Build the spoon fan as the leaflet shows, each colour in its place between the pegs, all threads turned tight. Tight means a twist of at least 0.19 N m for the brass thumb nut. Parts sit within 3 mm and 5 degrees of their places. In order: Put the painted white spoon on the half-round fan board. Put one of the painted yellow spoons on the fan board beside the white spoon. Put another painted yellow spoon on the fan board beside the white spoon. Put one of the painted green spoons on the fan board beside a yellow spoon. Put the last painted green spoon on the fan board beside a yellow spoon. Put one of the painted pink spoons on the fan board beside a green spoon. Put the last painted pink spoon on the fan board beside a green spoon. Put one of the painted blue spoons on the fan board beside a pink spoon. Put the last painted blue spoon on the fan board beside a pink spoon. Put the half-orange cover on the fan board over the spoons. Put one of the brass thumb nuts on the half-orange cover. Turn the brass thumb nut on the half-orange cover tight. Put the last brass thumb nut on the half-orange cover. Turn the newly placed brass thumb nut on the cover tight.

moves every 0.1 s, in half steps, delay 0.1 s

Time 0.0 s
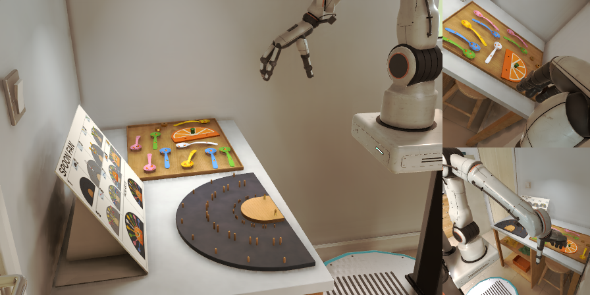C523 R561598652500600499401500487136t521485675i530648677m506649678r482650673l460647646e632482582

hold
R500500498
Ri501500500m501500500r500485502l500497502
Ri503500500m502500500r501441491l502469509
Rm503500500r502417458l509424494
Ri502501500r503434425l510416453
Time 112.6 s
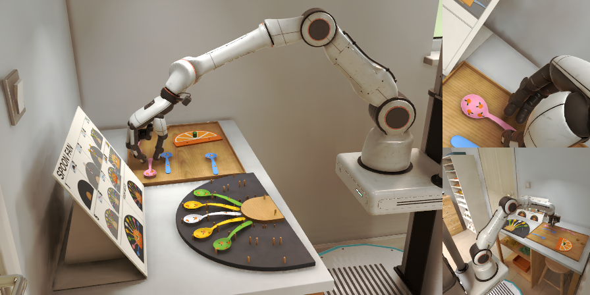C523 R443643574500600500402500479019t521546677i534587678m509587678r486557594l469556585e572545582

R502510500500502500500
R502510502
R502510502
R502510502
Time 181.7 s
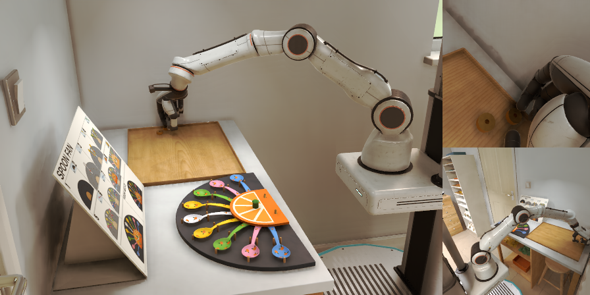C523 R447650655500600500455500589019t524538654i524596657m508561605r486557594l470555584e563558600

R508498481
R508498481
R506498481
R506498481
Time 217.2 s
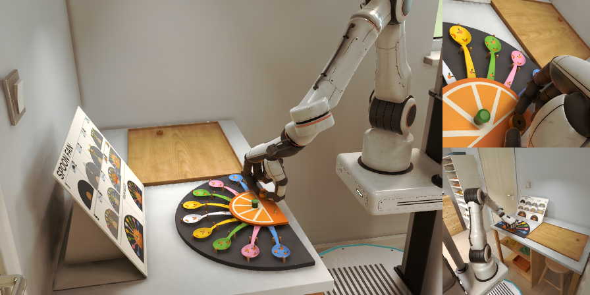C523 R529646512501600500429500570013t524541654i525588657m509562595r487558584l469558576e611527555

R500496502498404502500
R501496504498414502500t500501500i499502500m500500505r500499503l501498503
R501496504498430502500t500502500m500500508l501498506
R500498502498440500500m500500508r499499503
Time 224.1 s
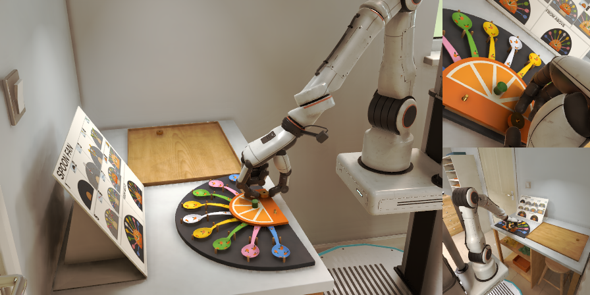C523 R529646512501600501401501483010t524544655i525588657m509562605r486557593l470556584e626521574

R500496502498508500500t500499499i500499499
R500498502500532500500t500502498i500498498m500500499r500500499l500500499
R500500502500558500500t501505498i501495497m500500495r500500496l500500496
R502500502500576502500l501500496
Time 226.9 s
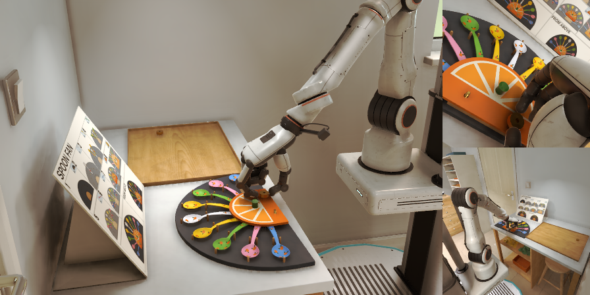C523 R529646513500600500402500478013t524542654i524591657m509561604r486557593l469558582e627521575

R500498502500500500500t500504500i500496500l501498503
R498500500t500505500i501495500m500500501
R498500500500508500500i501495500
R500500500500532500500t500498500i500495500
R500500500500552500500i500495500
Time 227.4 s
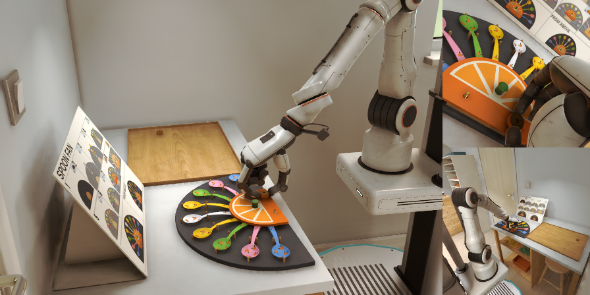C523 R529646513500600500402500480009t524544655i525587657m509562605r486557594l470556584e627521575

R500500500500562500500t501501500i500498499
R502500502500574500500t501505499i500498498m500500497r500500498l501500498
R502500500502586500500t501508497i501496497m500499495r500500496l501501496
R502500500502596500500m500500495r500500496
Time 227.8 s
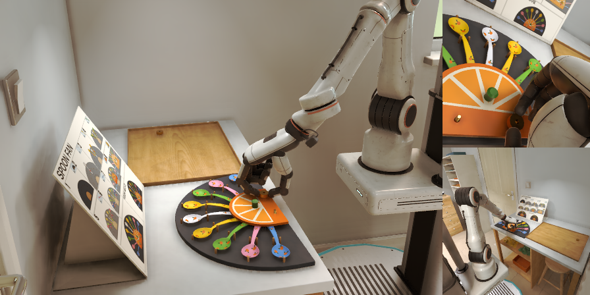C523 R529646513500600499404500526010t524543655i525585657m509562604r486557593l470556584e622522569

R502500500502602498500t501508497i501494498m500500495r500500496l501501496
R502500500502604498500m500500496r500500496l501501497
R502500500502602498500t502507498i501495498m500500496r499500496l500501497
R502500498500588498500m500500496r499501496l500500497
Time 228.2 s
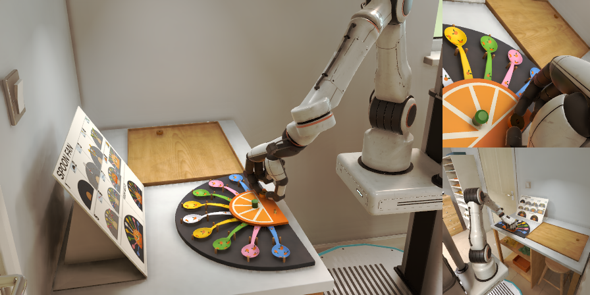C523 R530646512499600499448500585008t523544654i525585657m509562597r486557588l470557579e610527554

R500502498500560498500l500500498
R500500500500528498500t501503499i500497499m500500499r500500499
R500500502500500498500t500499500i500499500m500500502r500500502l501500502
R498500502500462498500t500498500i500501500
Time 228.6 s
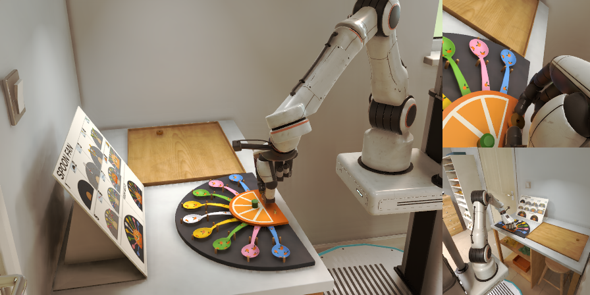C523 R530646512499600500492500600008t523544655i525585657m509562594r486558584l469558576e601533546

R498500502502424498500t500498500m500500502
R498498502500402500500t500498500i500502500
R498496502500394502500t500497500i500503500
R500496502500396502500t500497500
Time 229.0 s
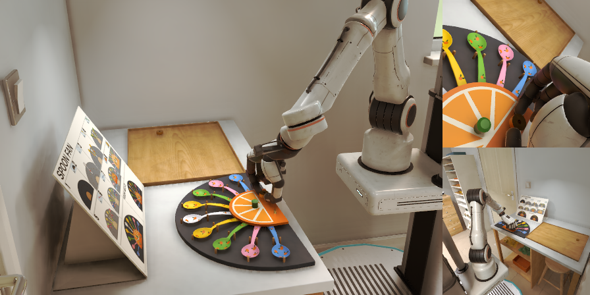C523 R529646512501600500446500584011t523541655i525587657m509562596r486558586l470558578e609528553

R502498502498396500500
R502496502498406500500t500500499
R502496502498420502500t500502500
R500498502498426502500t501504500i499500500m500500505r500499504l500499504
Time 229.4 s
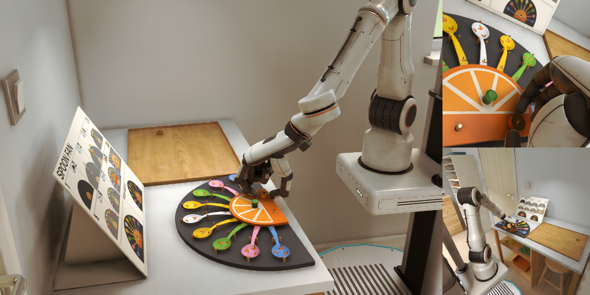C523 R529646512502600501403501523015t523539654i525589657m509562596r486558586l470558578e621522568

R501498504496442502500t501507500i500495500m500500509r500499508l500498507
R501496504496464502500
R500496502498490500500t501499500i501495500
R498498502498508500500t500499499i500499499
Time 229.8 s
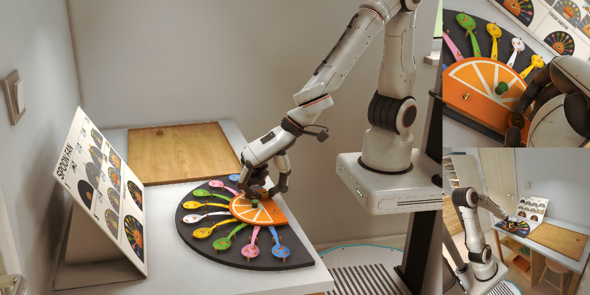C523 R529646512500600501402500480009t524544655i525586657m509561604r486557593l470556584e626521574

R500500502498532500500t500503499i500497498m500500499r500501498l501500498
R502498502500558500500t500506498i500496497m500499495r500500496l501500496
R502498500500574500500t501506498i501495498r500500496
R502498500500588500500t501507498i501494498m500500495r500500496l501501496
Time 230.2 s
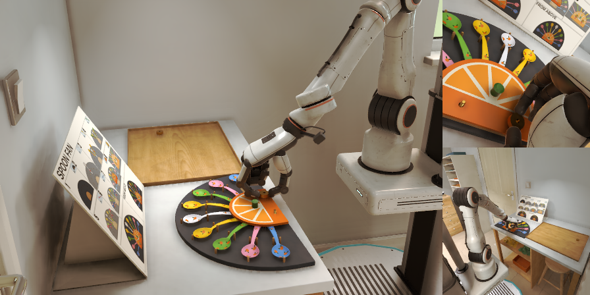C523 R529646513501600500400501503009t524543654i525585656m509561603r486557592l470556583e625521572

R500498500502594500500m500500495r500500496l501501496
R502498500502600500500r500500496
R502498500502604498500m500500496r500501496l500501497
R502500500502604498500m500500496r500501496l500501497
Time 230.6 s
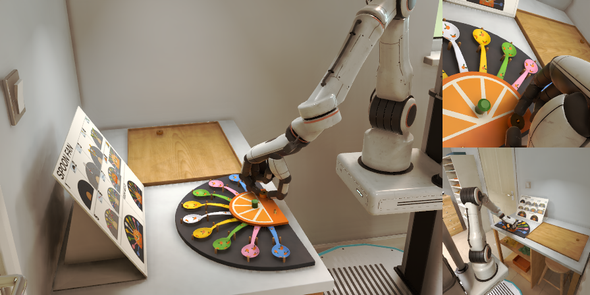C523 R530646513499600499426500567008t524543655i525584657m509561596r486557586l470557578e615525559

R502500500502602498500
R502500498500576498500m500501497r499501497l500501497
R500500500499540496500t502506498i501495498
R500498502499510496500t501502499i501498499m500501500r500501500l501500500
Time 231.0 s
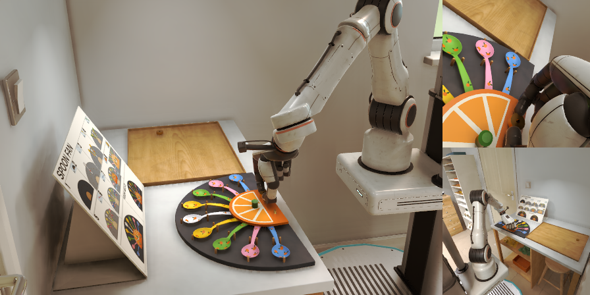C523 R530646512499600500487500599008t523544655i525585657m509561592r486558582l470558574e602533547

R500500500500488498500t500499500i500499500m500499502r501499502l500499502
R498498502500452500500t500498500i500501500l500499502
R498498502500418500500t500498500i500501500
R500498502500400500500t500497500i500502500
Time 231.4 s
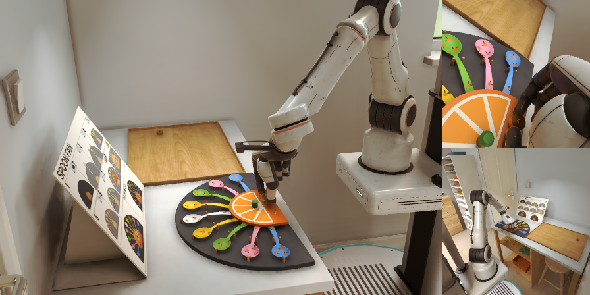C523 R530646512500600500477500597009t523543655i525586657m509561593r487557583l469558575e604532548

R500498502500394500500t500497500i499503500
R500498502500396500500t500497500i499503500
R500498502498398502500i499503500
R501498504498410502500t500501500
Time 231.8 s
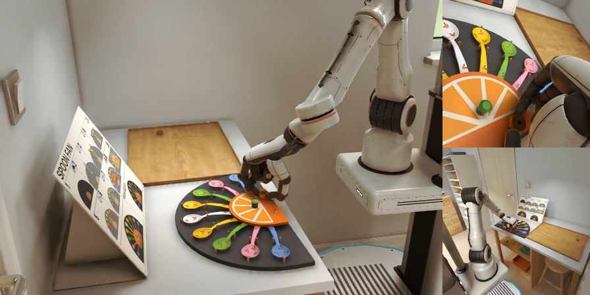C523 R529646512501600501415501553014t523539655i525589657m509561593r487557583l469557575e617524562

R502496504498420502500t500502500
R502498502498428500500t501505500i500499500m499501511r499500509l501498509
R500498502498448500500t501507500i501495500m499501513r499500511
R498496502496470502500
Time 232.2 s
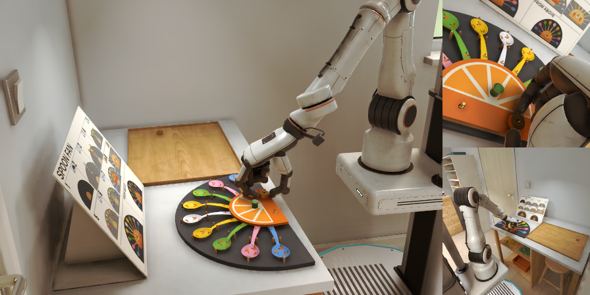C523 R529646512501600501400501493013t524541655i525590656m509561596r487557586l470556578e625521573

R501498504496492501500t500499500i500495500m500501503l500500502
R501498504498512500500t500500499i500500499r500501500
R500498502500538500500t500502498i500498498m500500497r500501497l500501498
R500498502500562500500t501506497i501496497m500500495r500500496l501501496
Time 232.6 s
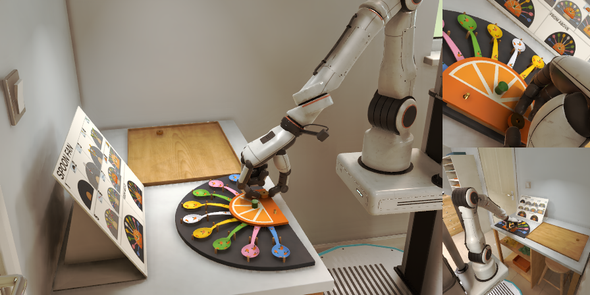C523 R529646512500600500401501483010t524543655i525586657m509562605r486557594l470555585e626521574

R500498500500576500500t501505498r500500496
R500498500500590500500t501506498i501495498m500500495r500500496l501501496
R500498500502596500500m500500496r500500496
R502500500502600500500i500496499m500500496r500501496l500501497
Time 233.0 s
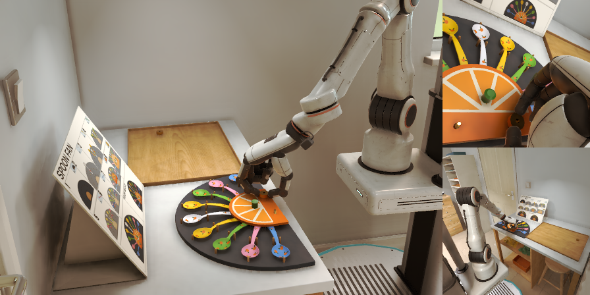C523 R529646513500600499408501538008t524544654i526585655m509562599r486558589l470557580e620522566

R502500500502604498500m500500496r500501496l500501497
R502500500500606498500m500500496r500501496l500501497
R502500500500598498500m500500496r499501496l500501497
R500500500501568496500m500501496r499501497l500501497
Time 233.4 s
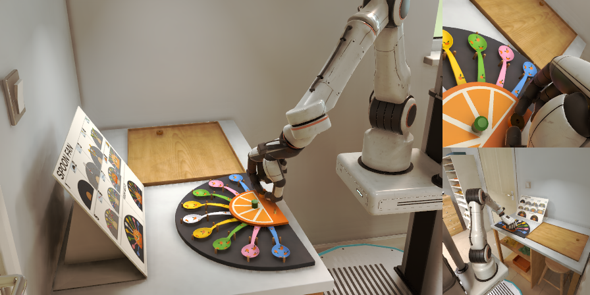C523 R530646512499600499461500592008t524544654i525585656m509562594r486558584l470558576e607529551

R500500500501530496500t501505499i501497499m500501498r500501498
R500500500500496498500t500501500i500499500m500500501r500500501l500500501
R498500502500468498500t500499500i500501500m500499503
R498500502500436498500t501498500r500499502
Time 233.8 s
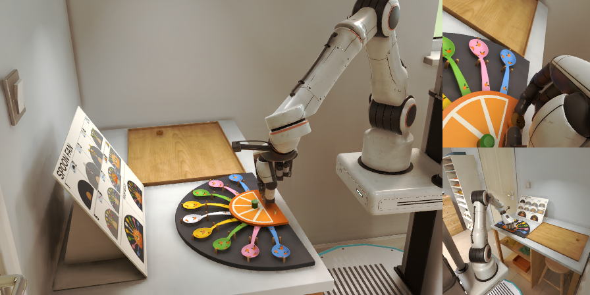C523 R530646512499600500489500599009t523544654i525586656m509563591r486559581l469559573e601533546

R498498502500410500500t501498500i500502500l501499501
R501496504498398500500t500497500i500502500
R502496502498396500500
R500496502500398502500
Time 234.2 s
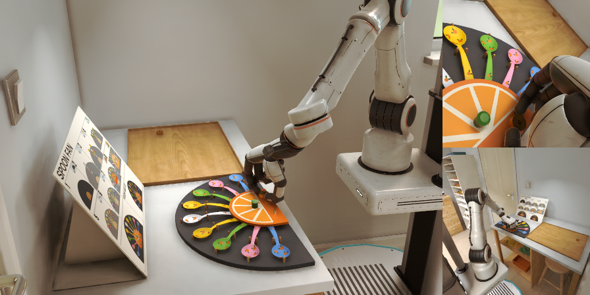C523 R529646512501600500427501568013t524540655i525588656m509562593r486558583l469558575e615524560

R500496502498404502500i500501500
R502498504498418502500t500502500i499502500m500500506r500500504l501498503
R502496504498430502500i499502500m500500509r500499506l501498506
R500498502498438500500m500500508r500499506
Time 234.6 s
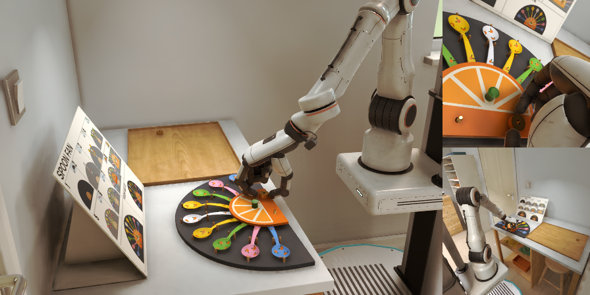C523 R529647512501600501401501513014t524540655i525589656m509561595r486558584l470557576e623522570

R498498502498452500500m500500503
R499496504496476501500m500500502r500500503l500500502
Ri500501501
Rl500500502
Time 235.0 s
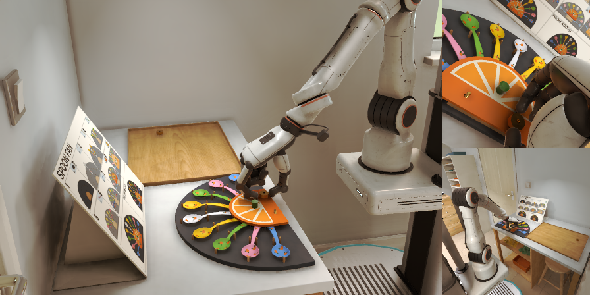C523 R529646512501600501403501478013t524542655i525591656m509561602r486557591l470556582e626521574

Rm500501502r500500501
Rt500505500i500495500m500501502r500500502l500500502
hold
R502498500t500499500i500494500
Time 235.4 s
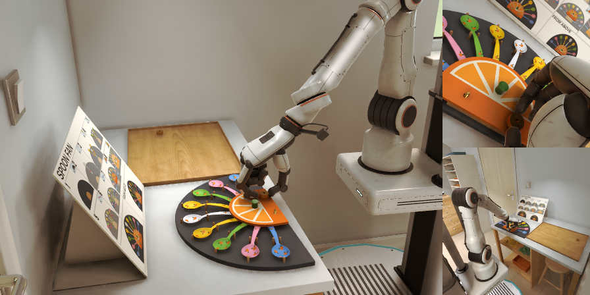C523 R529646512501600500402501478011t524543655i525589657m509562605r486557593l469556584e626521575

Ri501494500
Rt500499499i500499499
Rt501503499i501498498r500500499l501500499
Rt501505498i501496497m500500496r500500496l501500496
